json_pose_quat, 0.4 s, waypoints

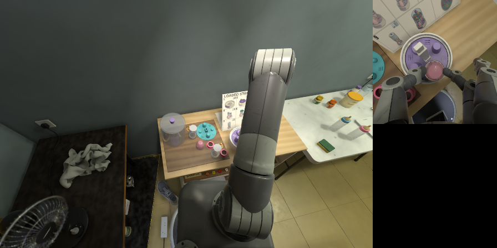R 511 -256 155, 37 -23 -90, -50 -86 2, 37, tips 0 -32 175, 30 98 175, 0 29 177, -30 100 174. Camera 12 157 1034, 57 1 -82, 1 -100 0
{"arm": {"position": [0.511, -0.256, 0.155], "rotation": [0.067, 0.941, -0.252, 0.214], "gripper": 0.037, "thumb": [0.000, -0.032, 0.175], "index": [0.030, 0.098, 0.175], "middle": [0.000, 0.029, 0.177], "ring": [-0.030, 0.100, 0.174]}}

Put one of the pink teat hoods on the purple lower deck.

{"arm": {"position": [0.514, -0.268, 0.149], "rotation": [0.072, 0.939, -0.258, 0.218], "gripper": 0.023, "thumb": [0.000, -0.024, 0.173], "middle": [0.000, 0.017, 0.174], "ring": [-0.030, 0.100, 0.175]}}
